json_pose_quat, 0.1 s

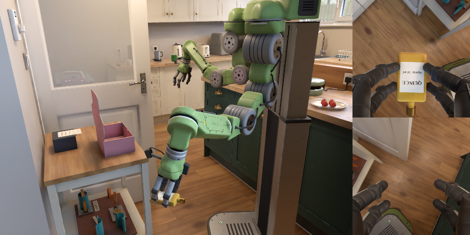R 351 -558 1034, 21 -28 -94, -64 -76 9, 74, tips 18 -45 147, 18 45 147, -18 45 147, -18 -45 147. L 449 490 903, 24 -10 -97, -36 -93 0, 35, tips 19 25 145, 18 -25 145, -18 -30 146, -18 33 147. Base. Camera 417 1181 1394, -2 -94 -33, -100 3 -3
{"right": {"position": [0.351, -0.558, 1.034], "rotation": [0.098, 0.928, -0.329, 0.145], "gripper": 0.074, "thumb": [0.018, -0.045, 0.147], "index": [0.018, 0.045, 0.147], "middle": [-0.018, 0.045, 0.147], "ring": [-0.018, -0.045, 0.147]}, "left": {"position": [0.449, 0.490, 0.903], "rotation": [0.025, 0.974, -0.184, 0.129], "gripper": 0.035, "thumb": [0.019, 0.025, 0.145], "index": [0.018, -0.025, 0.145], "middle": [-0.018, -0.030, 0.146], "ring": [-0.018, 0.033, 0.147]}, "base": [0.000, 0.000, 0.000]}

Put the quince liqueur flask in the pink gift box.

{"right": {"position": [0.351, -0.558, 1.033]}, "left": {"position": [0.449, 0.489, 0.904], "rotation": [0.025, 0.974, -0.184, 0.128], "gripper": 0.019, "thumb": [0.019, 0.022, 0.144], "index": [0.018, -0.015, 0.142], "middle": [-0.018, -0.017, 0.143], "ring": [-0.018, 0.016, 0.143]}, "base": [0.014, -0.043, 0.110]}
